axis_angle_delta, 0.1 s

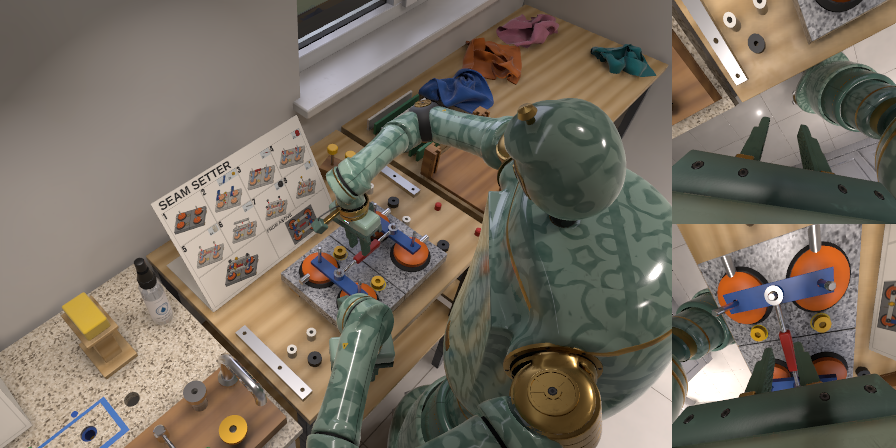R 353 -209 143, -16 -1 -99, 81 -57 -13, 28. L 313 99 140, 0 0 -100, -96 -27 0, 40. Base. Camera 302 548 1123, 9 -63 -77, -99 -16 2

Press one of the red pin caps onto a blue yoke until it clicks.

right position: 0.1 0.0 3.1; rotation: 0.07 -1.00 0.00 3.5
left position: 0.0 0.0 0.0
base: 0.0 0.0 0.0
